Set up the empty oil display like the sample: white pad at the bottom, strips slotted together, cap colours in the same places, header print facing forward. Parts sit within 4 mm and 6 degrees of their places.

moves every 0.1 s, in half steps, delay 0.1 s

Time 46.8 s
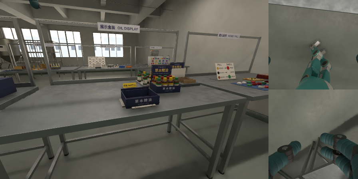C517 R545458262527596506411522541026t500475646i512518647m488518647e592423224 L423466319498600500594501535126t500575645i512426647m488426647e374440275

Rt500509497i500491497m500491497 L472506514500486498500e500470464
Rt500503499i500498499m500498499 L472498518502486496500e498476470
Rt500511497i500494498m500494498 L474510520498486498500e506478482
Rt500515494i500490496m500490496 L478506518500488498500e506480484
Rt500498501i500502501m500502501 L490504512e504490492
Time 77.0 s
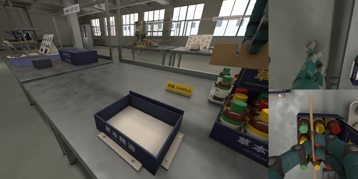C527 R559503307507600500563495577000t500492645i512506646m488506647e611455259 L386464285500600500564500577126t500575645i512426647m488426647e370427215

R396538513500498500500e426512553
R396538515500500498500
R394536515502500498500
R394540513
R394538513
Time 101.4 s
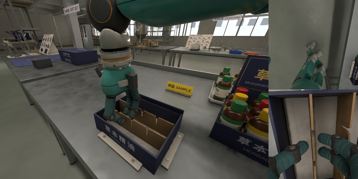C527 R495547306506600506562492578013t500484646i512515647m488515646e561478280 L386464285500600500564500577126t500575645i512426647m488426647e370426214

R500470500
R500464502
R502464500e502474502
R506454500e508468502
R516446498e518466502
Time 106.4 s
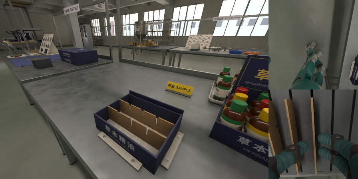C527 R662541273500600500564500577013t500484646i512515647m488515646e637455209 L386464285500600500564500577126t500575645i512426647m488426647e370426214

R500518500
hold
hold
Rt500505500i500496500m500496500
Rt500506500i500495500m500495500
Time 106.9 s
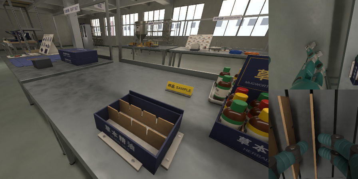C527 R662545273500600500564500577013t500484646i512515647m488515646e637457210 L386464285500600500564500577126t500575645i512426647m488426647e370426214

Rt500506500i500495500
Rt500506500i500495500m500495500
Rt500505500i500495500m500495500
Rt500502500i500495500m500495500
Rt500505497i500497498m500497498
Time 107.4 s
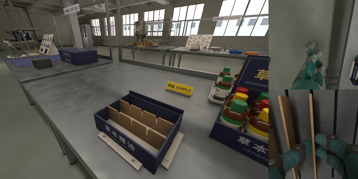C527 R662545273500600500564500577000t500492646i512509647m488509647e637457210 L386464285500600500564500577126t500575645i512426647m488426647e370426214

Rt500513493i500491495m500491495
Rt500521488i500486492m500486492
Rt500521488i500485492m500485492
Ri500485493m500485493
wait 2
R500480500
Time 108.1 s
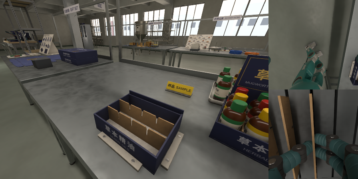C527 R662545273500600500564500577000t500493645i512508646m488508646e637457210 L386464285500600500564500577126t500575645i512426647m488426647e370426214

R500460500
R496446502
R488440504500496500500
R470428508500490500500
R450420510502486500500
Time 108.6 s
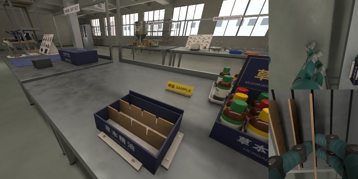C527 R661535273500600500563500578000t500493645i512508646m488508646e637453207 L386464285500600500564500577126t500575645i512426647m488426647e370426214

R438414514502484500500
R434412514500482500500
R434410514500480498500
R436410516500482498500
R436410516500482500500
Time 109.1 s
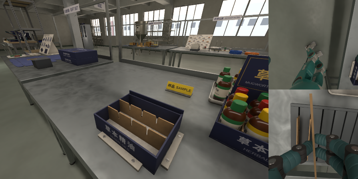C527 R645512276501600501550498587000t500493645i512508646m488508646e636446202 L386464285500600500564500577126t500575645i512426647m488426647e370426215

R434414516500482500500
R426426516502480500500
R416442517502476500500
R404468519500472498500
R394490523500470498500e496502546
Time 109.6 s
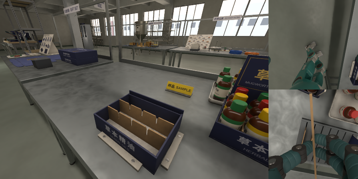C527 R626491281502600503533497594000t500494645i512508646m488508646e635444206 L386464285500600500564500577126t500575645i512426647m488426647e370426215

R390502523502470500500
R390502523502468500500
R390508521502468500500
R392508521502470500500
R394518521502470498500
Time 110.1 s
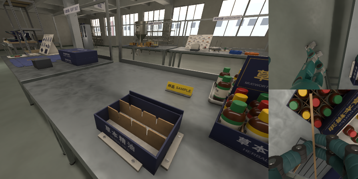C527 R597491287503600505504495600000t500494645i512508646m488508646e633447221 L386464285500600500564500577126t500575645i512426647m488426647e370427215

R396530521502470498500
R396536521502470500500
R396538519502470500500e459518578
R398538519502472500500e453516578
R398538519502472498500e445520578
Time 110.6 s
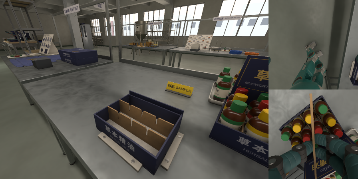C527 R569498293503600507477494597000t500494645i512508646m488508646e624452242 L386464285500600500564500577126t500575645i512426647m488426647e370427215

R398538519502470498500
R396536519502470500500
R398540519502470500500
R398538521502472498500
R398538521502472498500
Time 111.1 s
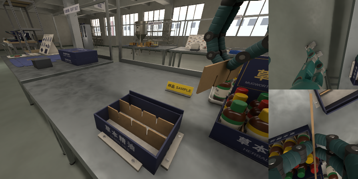C527 R542508299503600509451493587000t500494645i512508646m488508646e607458263 L386464285500600500564500577126t500575645i512426647m488426647e370426215

R398538519502470500500
R398538519504470500500
R400538519504472498500e412516537
R408542517502474498500e418516529
R422546515502476500500
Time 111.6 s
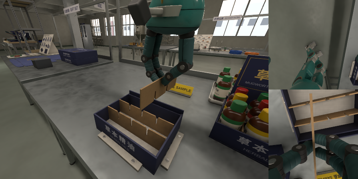C527 R514519304502599512430493571000t500494645i512508646m488508646e584464276 L386464285500600500564500577126t500575645i512426647m488426647e370426214

R454548510502486500500
R482546502
R498528498
R502510500500500502500
hold
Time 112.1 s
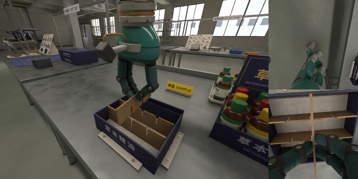C527 R503530307502599512423493563000t500494645i512508646m488508646e574470279 L386464285500600500564500577126t500575645i512426647m488426647e370426214

R500500500
hold
R500508500498500498500t500519490
R500516500496500496500
R500520500496500496500
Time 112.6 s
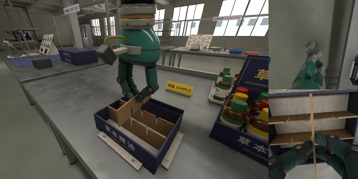C527 R503531307502599511423494563000t500493645i512508646m488508646e574470279 L386464285500600500564500577126t500575645i512426647m488426647e370426214

R498516500496500496500
R498510498
R498504498
R496502496
R496502498498500502500
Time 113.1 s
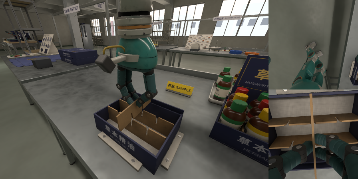C527 R503534306504599509422498563000t500494645i512508646m488508646e572472279 L386464285500600500564500577126t500575645i512426647m488426647e370426214

R500506500494498506500
R502510502490500508500
R504514504490500508500
R504516504492500506500
R502520502494500504500
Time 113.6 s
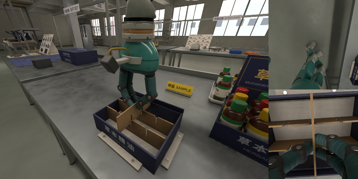C527 R503536307499600503422497563000t500494645i512508646m488508646e573475279 L386464285500600500564500577126t500575645i512426647m488426647e370426214

R500524500
R500530500
R500532500
R500532498
R498530498
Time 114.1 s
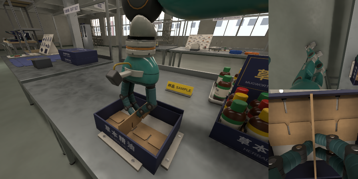C527 R504544307498600501423498563000t500494645i512508646m488508646e573479278 L386464285500600500564500577126t500575645i512426647m488426647e370426214

R498518498
R500514498t500514493i500488495m500488495
Rt500505498i500496499m500496499
Rt500499500i500501500m500501500
Rt500498500i500502500m500502500
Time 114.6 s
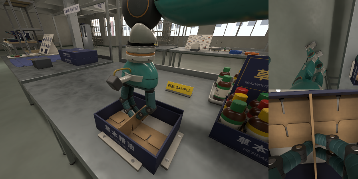C527 R503545308497600501422497563000t500493645i512508646m488508646e573480278 L386464285500600500564500577126t500575645i512426647m488426647e370426215

Rt500497500i500503500m500503500
Rt500496500i500504500m500504500
Rt500493500i500506500m500506500
Ri500504500m500503500
hold
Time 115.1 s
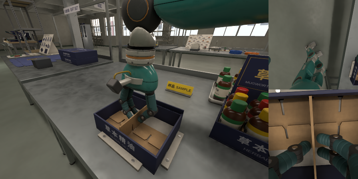C527 R503547307498600501422498563010t500487645i512514646m488514646e573481278 L386463285500600500564500577126t500575645i512426647m488426647e370426214

hold
Rm500501500
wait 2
R502492500498500498500
R502484502498500496500t500503500i500497500m500497500
R502486502t500504500i500496500m500496500
Rt500504500
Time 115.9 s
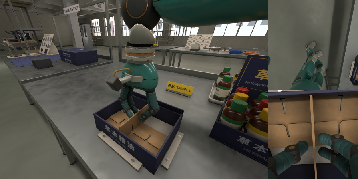C527 R504545307499600500422499563013t500484645i512515646m488515646e572480278 L386464285500600500564500577126t500575645i512426647m488426647e370426214

Rt500504500i500496500m500496500
Rt500504500i500496500m500496500
Rt500504500i500496500m500496500
Rt500504500i500496500m500496500
Rt500499500i500495500m500496500
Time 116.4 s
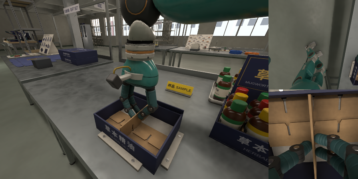C527 R504544307499600500422499563001t500491645i512509647m488509646e572480278 L386464285500600500564500577126t500575645i512426647m488426647e370426214

Rt500507497i500495498m500495498
Rt500515492i500490495m500490495
R500502500t500522488i500487493m500486493
R500504500t500520489i500486493
R500506500i500485492m500486493
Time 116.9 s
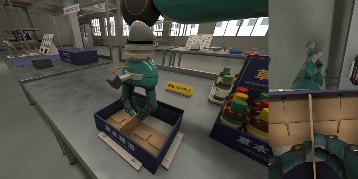C527 R504545307499600500422499563000t500493645i512507646m488507646e572480278 L386464285500600500564500577126t500575645i512426647m488426647e370426214

R500508500
R500512500
hold
Rt500514493i500489495m500489495
Rt500505498i500496499m500496499
Rt500499500i500501500m500501500
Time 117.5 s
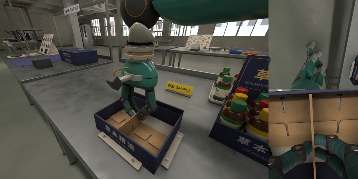C527 R504545308499600500422499563000t500493644i512507646m488507646e572480278 L386464285500600500564500577126t500575645i512426647m488426647e370426215

Rt500498500i500502500m500502500
Rt500497500i500503500m500503500
Rt500496500i500504500m500504500
Rt500494500i500505500m500505500
Rt500495501
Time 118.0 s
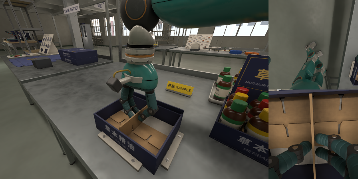C527 R504546307499600500422499563006t500488645i512511646m488511646e572481278 L386463285500600500564500577126t500575645i512426647m488426647e370426214

Rm500503501
hold
hold
Ri500501501
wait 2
R500496500
R500492500
R500492502
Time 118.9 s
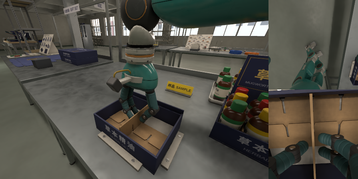C527 R504546307499600500422499563014t500484646i512515647m488515647e572481278 L386464285500600500564500577126t500575645i512426647m488426647e370426214

hold
hold
Rt500504500i500495500m500495500
Rt500505500i500494500
Rt500505500i500494500m500494500
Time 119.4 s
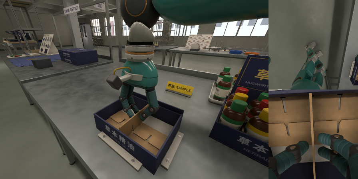C527 R504545308499600500422499563010t500486646i512513647m488513647e572480278 L386464285500600500564500577126t500575645i512426647m488426647e370426214

Rt500505500i500494500m500494500
Rt500505500i500494500m500494500
Rt500505500
Rt500507496i500494497m500494497
Rt500515492i500488494m500489494
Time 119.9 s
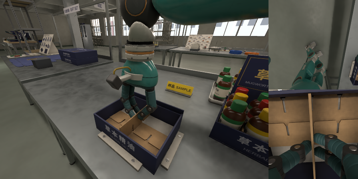C527 R504545308499600500422499563000t500491646i512508648m488507648e572480278 L386464285500600500564500577126t500575645i512426647m488426647e370426214

R500498500t500521488i500483491m500484491
R500484500t500520489i500484492
R500466500500502498500t500520489i500483492m500484492e498474504
R500456500e500468504
R500454500e502472502
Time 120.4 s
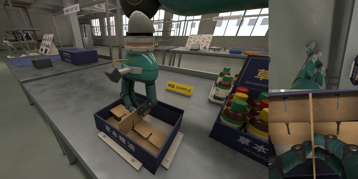C527 R504540308500600500423500564000t500492645i512506647m488506646e572478278 L386464285500600500564500577126t500575645i512426647m488426647e370426214

R500448500500502500500e502472502
R500444500500508502500e502470502
R496462498500520504500
R494486498500530504500
R494498498500536506500
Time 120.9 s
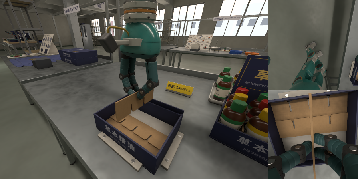C527 R503529307498600501430498571000t500492645i512506647m488506646e573471279 L386464285500600500564500577126t500575645i512426647m488426647e370426214

R492498498500538506500
R494500498502538506500
R492500496502538506500
R494500496502538506500
R494500498500538506500
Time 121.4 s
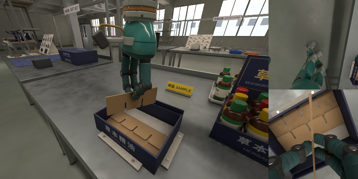C527 R501528307494600503459495591000t500492645i512506647m488506646e574472279 L386464285500600500564500577126t500575645i512426647m488426647e370426215

R494500498500540506500
R492500498502540506500e504498498
R492500498502538506500
R492498498502538506500
R494500496500538506500
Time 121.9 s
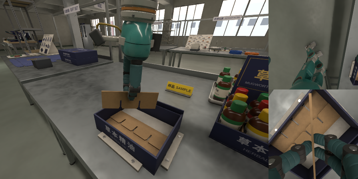C527 R499528306490599507494492600000t500492645i512506647m488506646e575473278 L386464285500600500564500577126t500575645i512426647m488426647e370427214

R494500496502538508500
R494500496502540508500
R492498496500540506500
R492498498500538506500
R492500498502538506500
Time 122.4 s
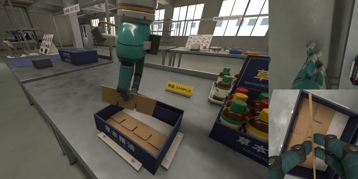C527 R497528305488599512530492595000t500492645i512506647m488506646e576475278 L386464285500600500564500577126t500575645i512426647m488426647e370427215

R492500496502538506500
R492500496502538506500e496500502
R490502496504534510500e504504500
R488506494508528516500e514514496
R486512492514518524500
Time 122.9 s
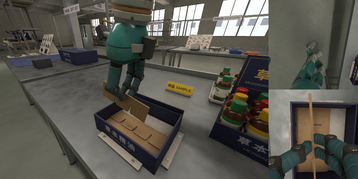C527 R495528305486597519560493579000t500492645i512506647m488506646e576476278 L386464285500600500564500577126t500575645i512426647m488426647e370426215

R486518492520508528500
R484520492524500530500
R484518490522498528500
R488514492518500522500
R492510496514500516500
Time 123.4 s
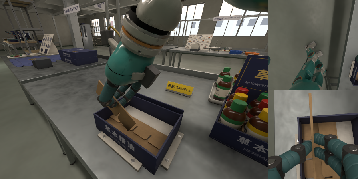C527 R490533303465586537566495575000t500492645i512506647m488506646e584486274 L386464285500600500564500577126t500575645i512426647m488426647e370426214

R494506498
R498502498502500504500
hold
hold
R502512500
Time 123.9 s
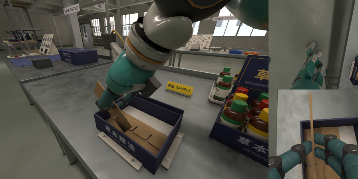C527 R490534303460582542567495574000t500492645i512506647m488506646e587490271 L386464285500600500564500577126t500575645i512426647m488426647e370426214

R506522498
R506522498
R504516500e504502498
R502512500
R502508502
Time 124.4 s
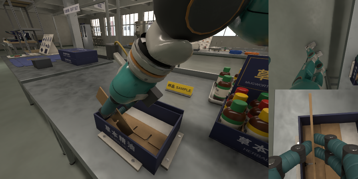C527 R491538303460582542567495574000t500492645i512506647m488506646e588492270 L386464285500600500564500577126t500575645i512426647m488426647e370426214

R504504504
R506502506
R506500508
R508500510i500482491m500485493
R510500512
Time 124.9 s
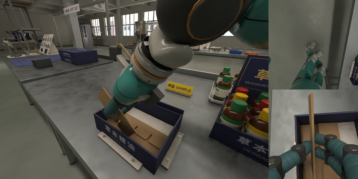C527 R492539304460582541567495574000t500492645i512507647m488506646e589492270 L386464285500600500564500577126t500575645i512426647m488426647e370426214

R512500516
R514500516
R514500516
R514502518
R514502518
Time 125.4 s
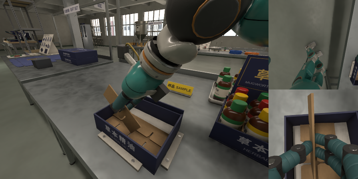C527 R495539308460582542567495574000t500492645i512507647m488506646e591491269 L386464285500600500564500577126t500575645i512426647m488426647e370426214

R514500516
R514500518
R514500518
R514500518
R514500516
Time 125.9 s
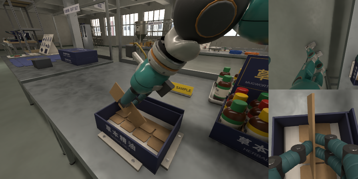C527 R499539313460582541567495574000t500492645i512507647m488506646e594490268 L386464285500600500564500577126t500575645i512426647m488426647e370426214

R514500516
R508500510
hold
hold
R504502504
